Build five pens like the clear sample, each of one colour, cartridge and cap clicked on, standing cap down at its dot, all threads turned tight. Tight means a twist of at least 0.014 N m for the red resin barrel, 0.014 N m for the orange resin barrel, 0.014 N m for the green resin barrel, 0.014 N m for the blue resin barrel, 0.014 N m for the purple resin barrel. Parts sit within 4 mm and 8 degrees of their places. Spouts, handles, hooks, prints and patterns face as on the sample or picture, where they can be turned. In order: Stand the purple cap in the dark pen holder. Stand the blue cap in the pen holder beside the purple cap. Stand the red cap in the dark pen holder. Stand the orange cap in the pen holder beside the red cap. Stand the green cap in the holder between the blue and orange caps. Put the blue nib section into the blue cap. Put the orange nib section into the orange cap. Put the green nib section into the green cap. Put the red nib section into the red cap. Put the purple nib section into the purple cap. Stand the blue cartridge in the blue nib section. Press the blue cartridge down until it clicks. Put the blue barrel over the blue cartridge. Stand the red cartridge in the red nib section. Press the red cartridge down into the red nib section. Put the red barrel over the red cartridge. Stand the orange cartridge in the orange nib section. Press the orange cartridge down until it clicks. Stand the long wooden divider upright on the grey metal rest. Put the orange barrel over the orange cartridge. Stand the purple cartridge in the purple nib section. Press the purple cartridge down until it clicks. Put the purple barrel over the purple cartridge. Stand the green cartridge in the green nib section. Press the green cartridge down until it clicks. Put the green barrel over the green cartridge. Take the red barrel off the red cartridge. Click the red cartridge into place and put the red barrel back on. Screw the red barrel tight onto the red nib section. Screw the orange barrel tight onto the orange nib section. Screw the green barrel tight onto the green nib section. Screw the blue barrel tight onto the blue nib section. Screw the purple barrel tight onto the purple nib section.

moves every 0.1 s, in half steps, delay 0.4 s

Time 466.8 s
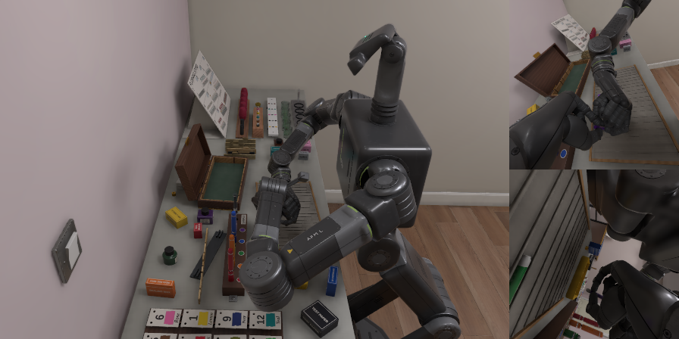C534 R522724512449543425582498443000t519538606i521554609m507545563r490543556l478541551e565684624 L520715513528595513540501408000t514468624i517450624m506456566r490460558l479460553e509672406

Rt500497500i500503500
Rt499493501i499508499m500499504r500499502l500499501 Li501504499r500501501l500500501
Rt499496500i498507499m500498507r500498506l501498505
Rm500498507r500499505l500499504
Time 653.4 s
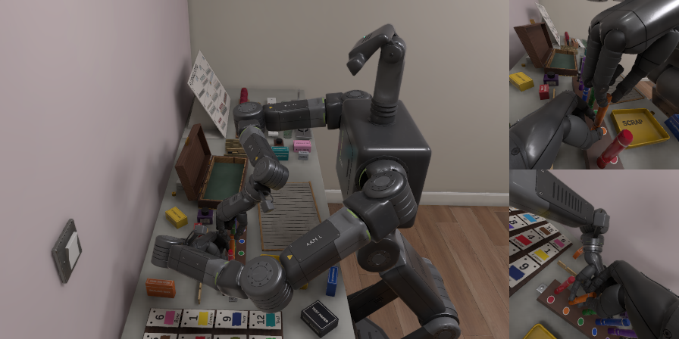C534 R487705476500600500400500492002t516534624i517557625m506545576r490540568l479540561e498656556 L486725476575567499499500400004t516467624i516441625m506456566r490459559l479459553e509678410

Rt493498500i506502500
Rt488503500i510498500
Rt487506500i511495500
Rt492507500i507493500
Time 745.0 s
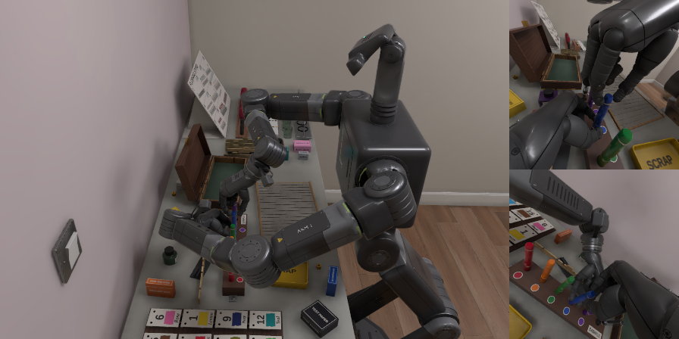C534 R487705502500600500400500492010t515529624i517562625m507545577r491540569l479539561e504657583 L487725502574567499499500400003t516466624i516441626m507455563r490457556l478458551e504679427

Rt505509499i497491498
Rt507509499i495491498
Rt508505500i496494499
Ri496495498
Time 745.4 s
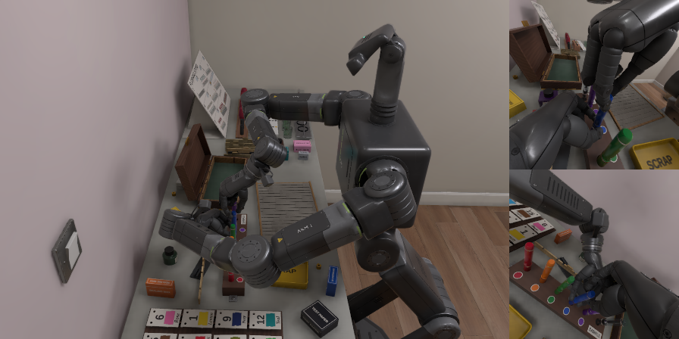C534 R487705502500600500400500492000t503535624i527556625m507545577r491540569l479539561e504657583 L487725502574567499499500400003t516466624i516441626m507455563r490457556l478458551e504679427

Rt508504499
Rt508505498i496494497
Rt508505498i496494497
Rt508506498i495494497
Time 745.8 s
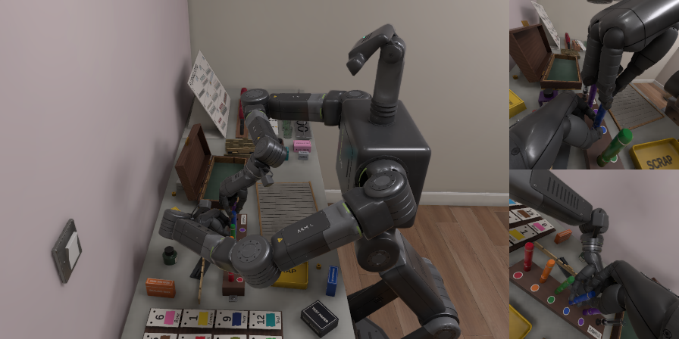C534 R487704502500600500400500492000t507537625i524555626m507545577r491540569l479539561e504657583 L487725502574567499499500400003t516466624i516441626m507455563r490457556l478458551e504679427

Rt508508497
hold
Rt505509497i499492497
Rt502499500i499501500
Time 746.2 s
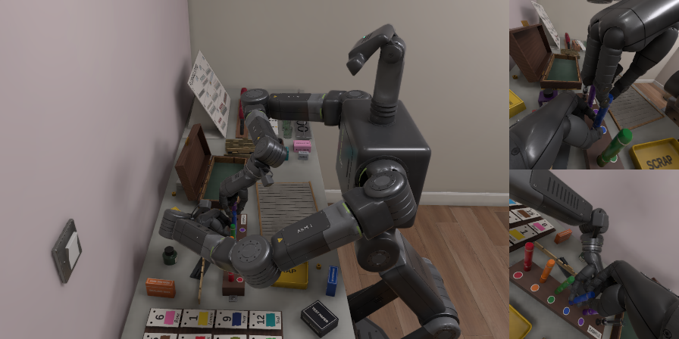C534 R487705502500600500400500492002t511534625i520557626m507545577r491540569l479539561e504657583 L487725502574567499499500400003t516466624i516441626m507455563r490457556l478458551e504679427

Rt501496500i499504500
Rt500495500
Rt496497500i503502500
Rt491500500i508499500
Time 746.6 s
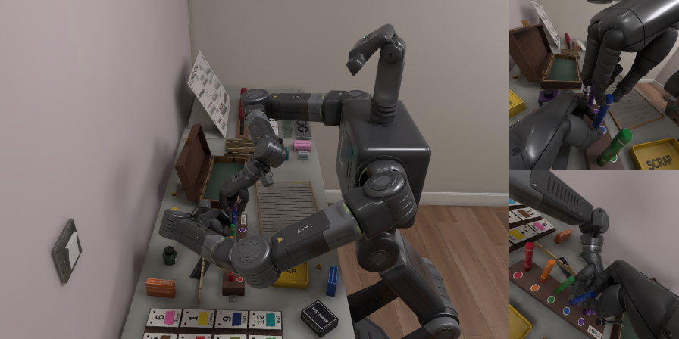C534 R487705502500600500400500492004t516533624i516559626m507545577r491540569l479539561e504657583 L487725502574567499499500400003t516466624i516441626m507455563r490457556l478458551e504679427

Rt488505500i511496500
Rt490506500i510495500
Rt496507499i504494499 Lt503491498
Rt503508499i498492498
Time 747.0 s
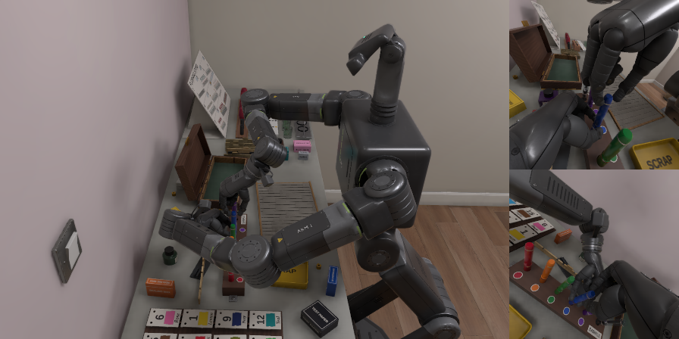C534 R487705502500600500400500492010t512529625i519562626m507545577r491540569l479539561e504657583 L487725502574567499499500400003t516466624i516441626m507455563r490457556l478458551e504679427

Rt507509499i495490498
Rt508506500i495493499
Ri496495498
Rt507504499
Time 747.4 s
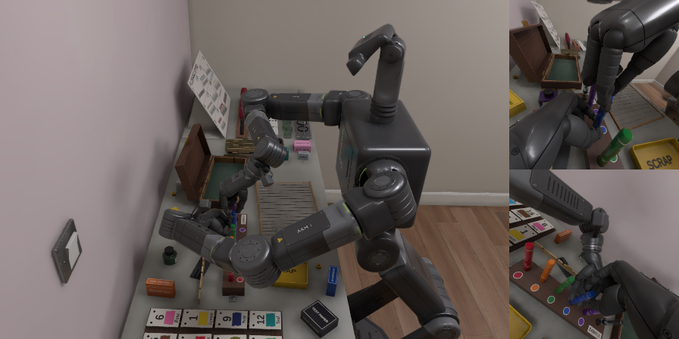C534 R487705502500600500400500492000t504536624i527555625m507545577r491540569l479539561e504657583 L487725502574567499499500400003t517466624i516441626m507455563r490457556l478458551e504679427

Rt508505498i497495497
Ri496495497
Rt508506498
Rt508507497i496493497
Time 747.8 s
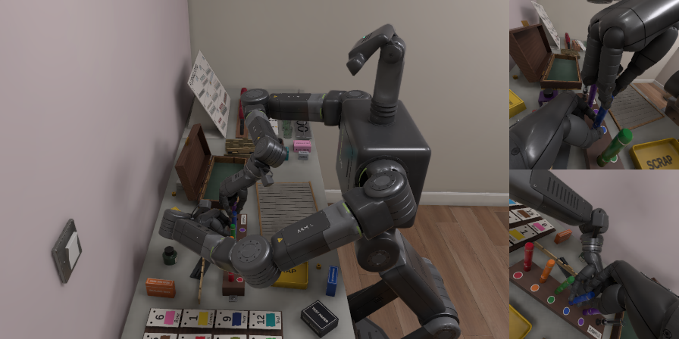C534 R487704502500600500400500492000t507536625i523555626m507545577r491540569l479539561e504657583 L487725502574567499499500400003t517466624i516441626m507455563r490457556l478458551e504679427

Ri497493497
Rt507509498i498492498
Rt503500500i498501500
Rt501497500i499503500 Lt501490497
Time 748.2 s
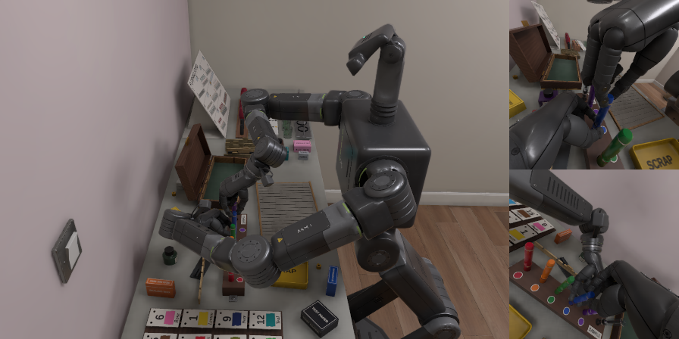C534 R487705502500600500400500492003t512534624i519557625m507545577r491540569l479539561e504657583 L487725502574567499499500400003t517466624i516441626m507455563r490457556l478458551e504679427

Rt500496500i499504500
Rt498497500i502503500
R501500499t493499500i506501500
Rt488503500i510497500
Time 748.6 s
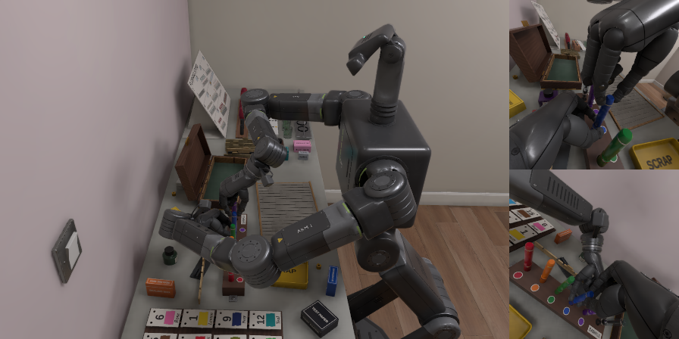C534 R487705502500600500400500492006t516532625i516559626m507545577r491540569l479539561e504657583 L487725502574567499499500400003t517466624i516441626m507455563r490457556l478458551e504679427

Rt488506500i511495500
Rt493507499i506494499
Rt500508499i500493499
Rt506509499i496491498
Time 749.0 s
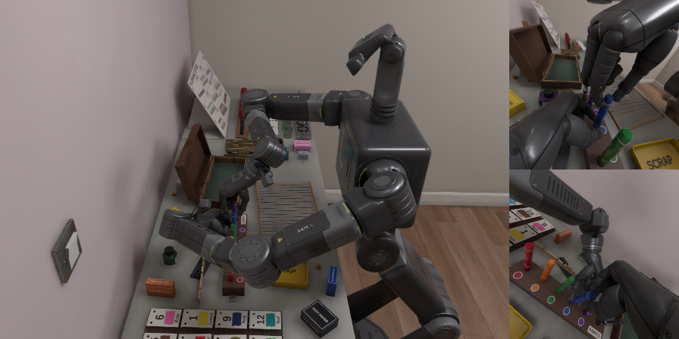C534 R487705502500600500400500492009t510530625i521561626m507545577r491540569l479539561e504657583 L487725502574567499499500400003t517466624i516441626m507455563r490457556l478458551e504679427

Rt508508499i495491498
Rt508505500i497494499
Ri497495498
Rt508504499i496495497
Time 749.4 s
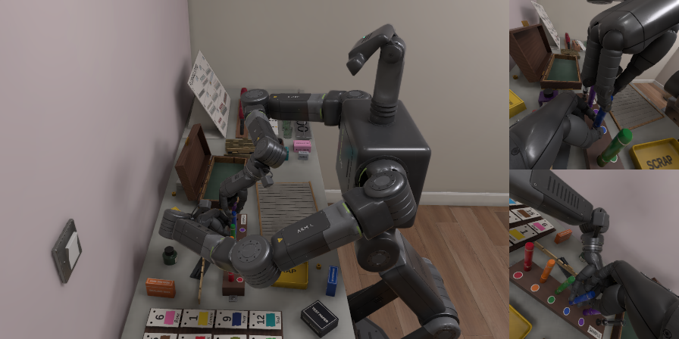C534 R487705502500600500400500492000t505538624i526554625m507545577r491540569l479539561e504657583 L487725502574567499499500400003t517466624i516441626m507455563r490457556l478458551e504679427

Rt508505498i495494497
Rt508506498i495494497
Rt508507497i496493497
Rt508508497i497493497
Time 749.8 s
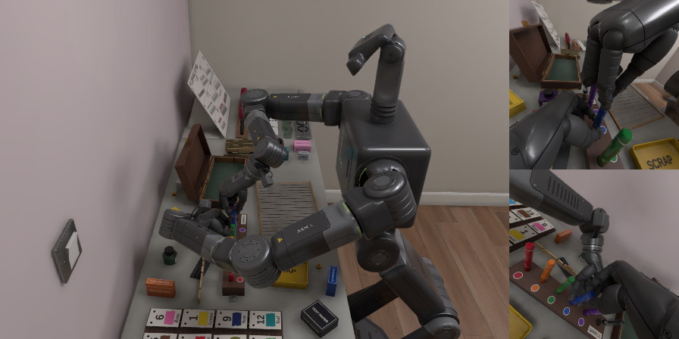C534 R487705502500600500400500492000t507536625i524555626m507545577r491540569l479539561e504657583 L487725502574567499499500400003t517466624i516441626m507455563r490457556l478458551e504679427

hold
hold
Rt501499500i499502500
Rt501496500i499505500
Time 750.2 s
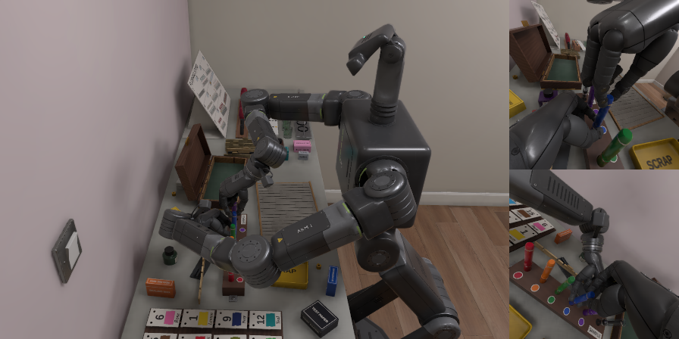C534 R487705502500600500400500492003t514533625i518558626m507545577r491540569l479539561e504657583 L487725502574567499499500400003t517466624i516441626m507455563r490457556l478458551e504679427

Rt499496500
Rt495498500i504502500
Rt490501500i509499500
Rt488505500i512495500
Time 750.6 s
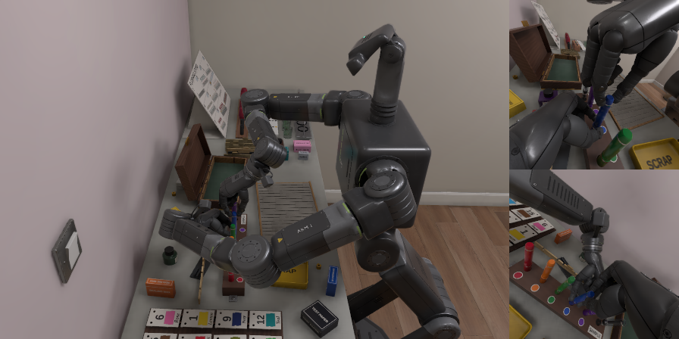C534 R487705502500600500400500492006t516531625i516560626m507545577r491540569l479539561e504657583 L487725502574567499499500400003t517466624i516441626m507455563r490457556l478458551e504679427

Rt491507500i508494500
Rt497507499i502493499
Rt504509499i497491498
Rt507509499i495491498
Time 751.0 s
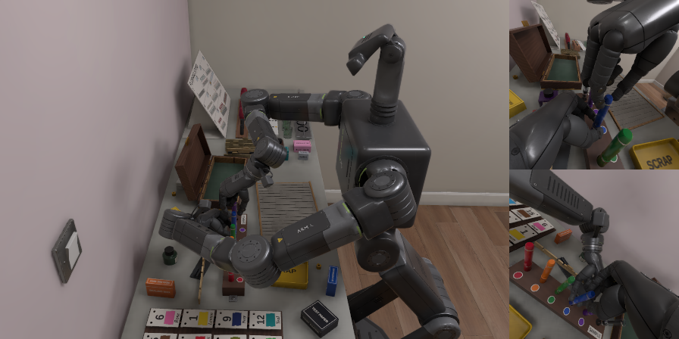C534 R487705502500600500400500492008t507530625i524561626m507545577r491540569l479539561e504657583 L487725502574567499499500400003t517466624i516441626m507455563r490457556l478458551e504679427

Rt508505500i496494499
hold
Rt508504499i497495498
Rt508505498i497494497
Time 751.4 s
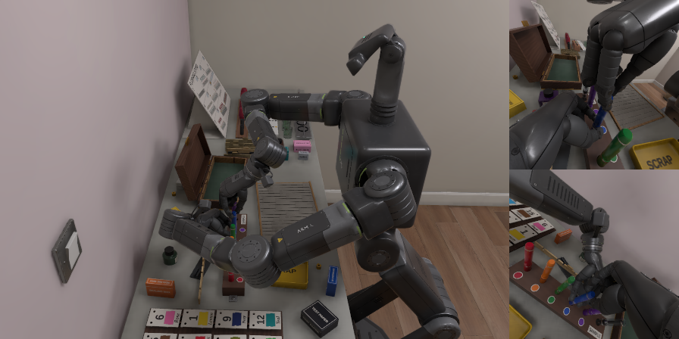C534 R487705502500600500400500492000t505538624i525554625m507545577r491540569l479539561e504657583 L487725502574567499499500400003t517466624i516441626m507455563r490457556l478458551e504679427

Rt508506498i496494497
Rt508506498i495494497
Rt508507497
Rt508508497i497493497
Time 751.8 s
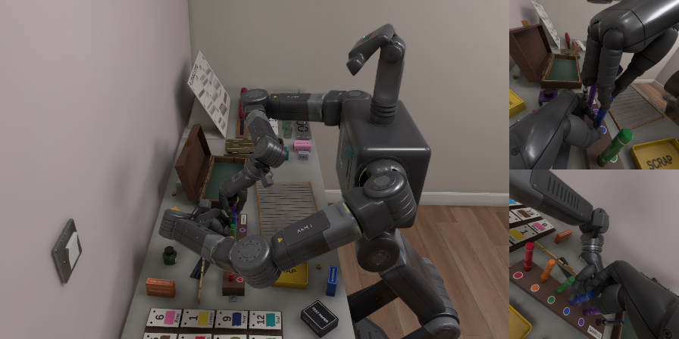C534 R487705502500600500400500492000t508535625i523555626m507545577r491540569l479539561e504657583 L487725502574567499499500400003t517466624i516441626m507455563r490457556l478458551e504679427

hold
Rt502500500i498501500
Rt501497500i499503500
Rt500495500i500504500
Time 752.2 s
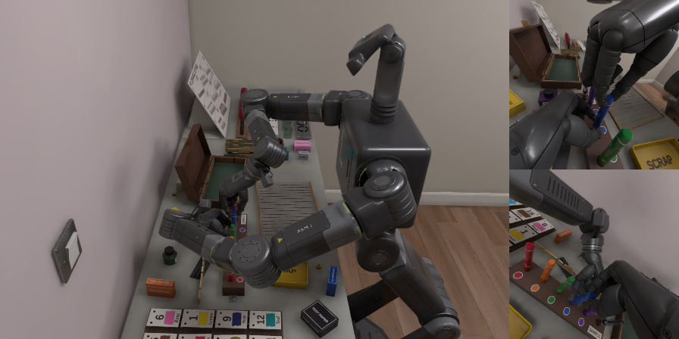C534 R487705502500600500400500492004t514533624i517558626m507545577r491540569l479539561e504657583 L487725502574567499499500400003t517466624i516441626m507455563r490457556l478458551e504679427

Rt497497499i502503499
Rt491499500i507500500
Rt488504500i511497500
Rt488506500i510494500
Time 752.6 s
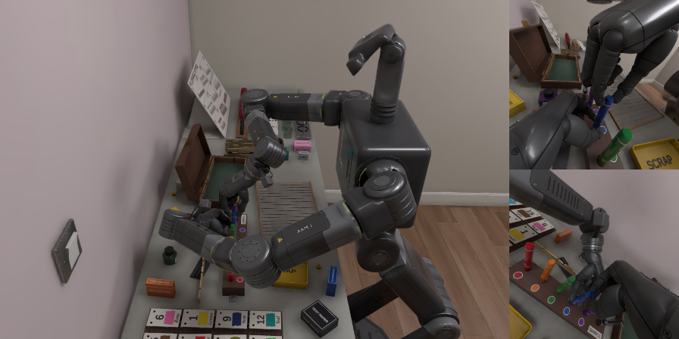C534 R487705502500600500400500492007t517531624i516561626m507545577r491540569l479539561e504657583 L487725502574567499499500400003t517466624i516441626m507455563r490457556l478458551e504679427

Rt495507499i505494499
Rt502508499i499492498
Rt507509499i496491498
Rt508506500i495493499 Lt500491497i501511496
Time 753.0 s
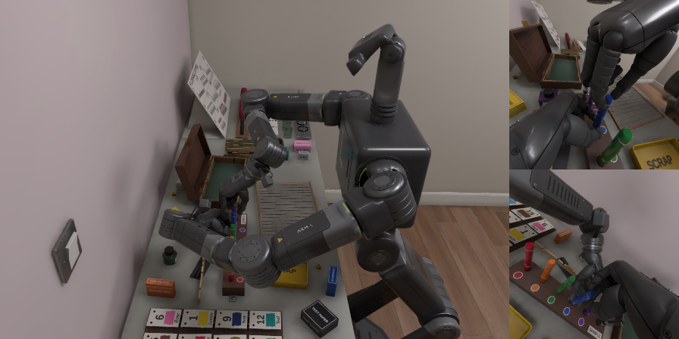C534 R487705502500600500400500492005t505532624i526559626m507545577r491540569l479539561e504657583 L487725502574567499499500400003t517466624i516441626m507455563r490457556l478458551e504679427

hold
R501500501t507504499
Ri497495497
Rt507505498i496494497
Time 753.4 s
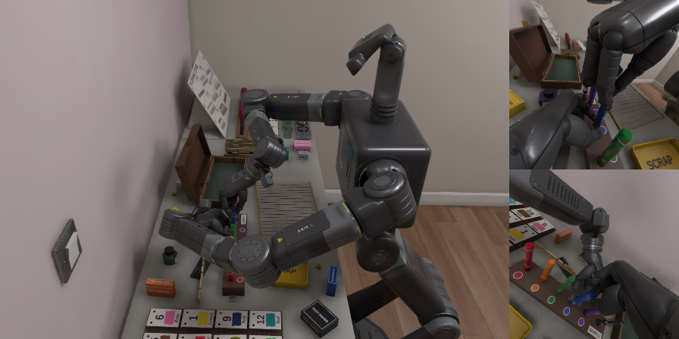C534 R487705502500600500400500492000t506538624i525554625m507545577r491540569l479539561e504657583 L487725502574567499499500400003t516466624i516441626m507455563r490457556l478458551e504679427

Rt508506498i496494497
Rt508507498i496494497
Rt508508497i497493497
hold
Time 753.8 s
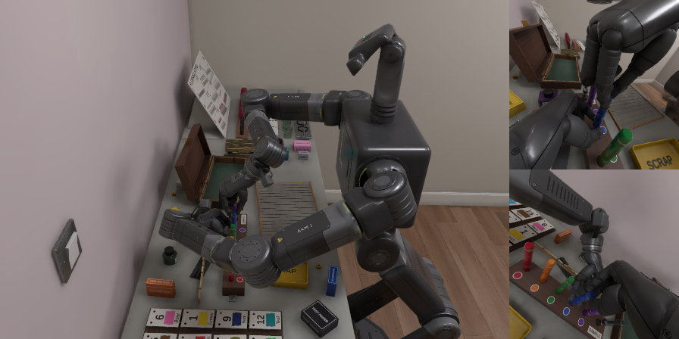C534 R487705502500600500400500492000t509535624i522556626m507545577r491540569l479539561e504657583 L487725502574567499499500400003t516466624i516442626m507455563r490457556l478458551e504679427

Rt503500500i498500500
Rt502498500i499502500
Rt501496500i499504500
Rt499496499i500503499
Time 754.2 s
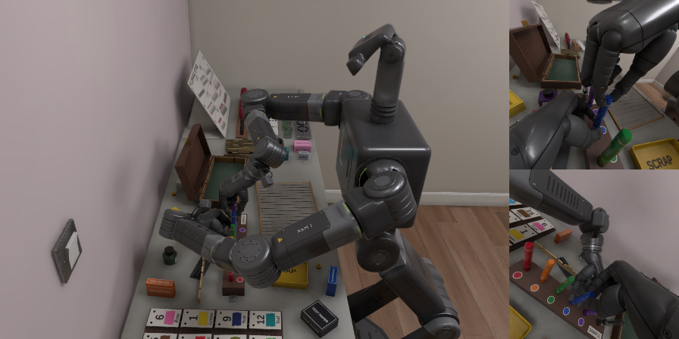C534 R487705502500600500400500492003t515533624i517558626m507545577r491540569l479539561e504657583 L487725502574567499499500400003t516466624i516442625m507455563r490457556l478458551e504679427

Rt494498500i505501500
Rt489502500i510498500
Rt487506500i511495500
Rt492507500i507493500
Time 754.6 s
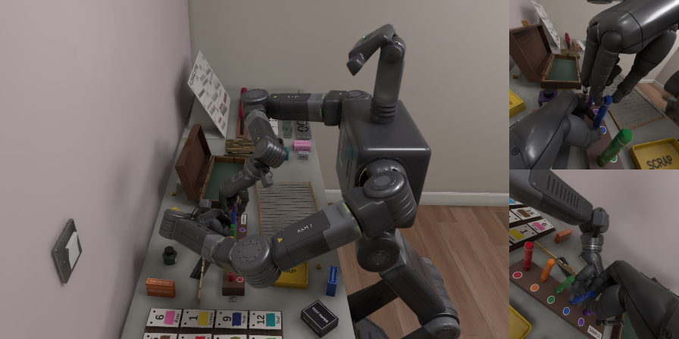C534 R487705502500600500400500492009t516530624i516562626m507545577r491540569l479539561e504657583 L487725502574567499499500400003t516467624i516442625m507455563r490457556l478458551e504679427

Rt499508500i501493499
Rt505509499i496491498
Rt508509499i495490497
Rt507504499i496493498
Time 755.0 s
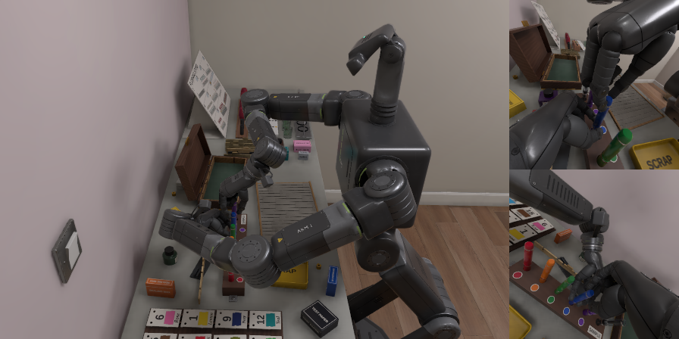C534 R487705502500600500400500492003t503533624i527558626m507545577r491540569l479539561e504657583 L487725502574567499499500400003t516467624i516442625m507455563r490457556l478458551e504679427

hold
Rt507503499i496494497
Rt508504499i496494497
Rt508505498i495494497
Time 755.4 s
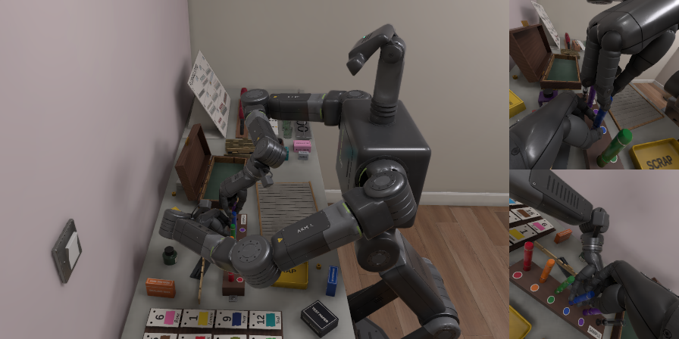C534 R487705502500600500400500492000t506539624i525554626m507545577r491540569l479539561e504657583 L487725502574567499499500400003t516467624i516442625m507455563r490457556l478458551e504679427

Rt509506498i496494497
Ri496493497
Rt507508497
hold
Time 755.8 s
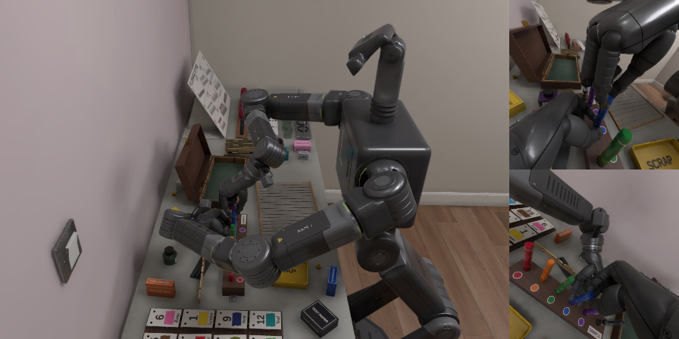C534 R487705502500600500400500492001t509535624i521557626m507545577r491540569l479539561e504657583 L487725502574567499499500400003t516467624i516442625m507455563r490457556l478458551e504679427

Rt502498500i499501500
Rt501495500i499504500
Rt499495500i499504500
Rt496497500i503502500
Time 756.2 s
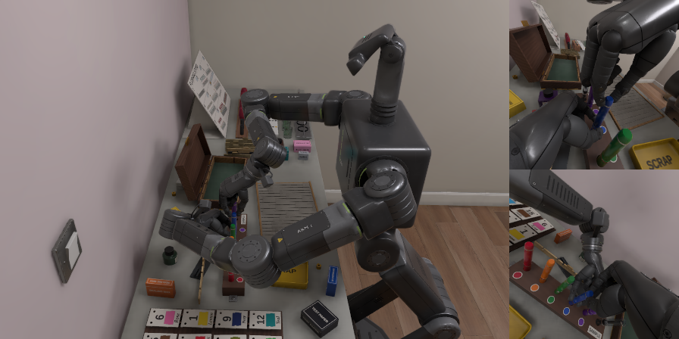C534 R487705502500600500400500492003t516534624i516558626m507545577r491540569l479539561e504657583 L487725502574567499499500400003t516467624i516442625m507455563r490457556l478458551e504679427

Rt490500500i508499500
Rt487504500i511496500
Rt489506500i510494500
Rt496507500i504493499
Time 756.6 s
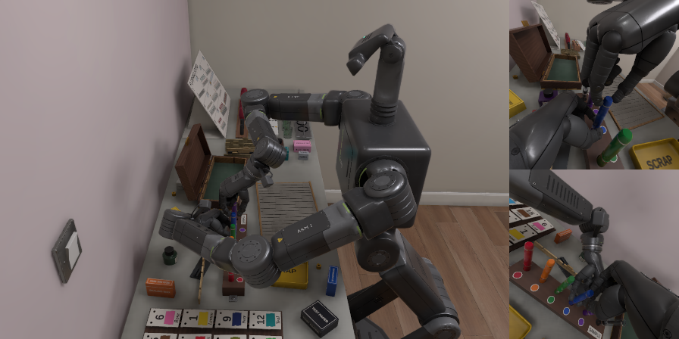C534 R487705502500600500400500492009t516529624i516562626m507545577r491540569l479539561e504657583 L487725502574567499499500400003t516467624i516442625m507455563r490457556l478458551e504679427

Rt504509499i498491498
Rt508509499i495490497
Rt508506499i495492498
Ri496494498
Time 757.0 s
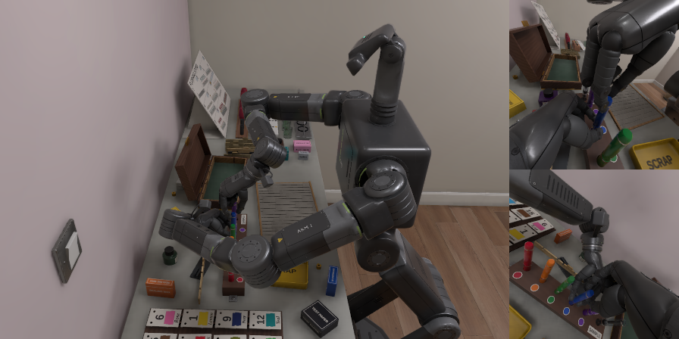C534 R487705502500600500400500492002t503534624i528557626m507545577r491540569l479539561e504657583 L487725502574567499499500400003t516467624i516442625m507455563r490457556l478458551e504679427

Rt507504499
Rt507504499i496494497
R503500500t508505498i496494497
Rt508505498i495494497
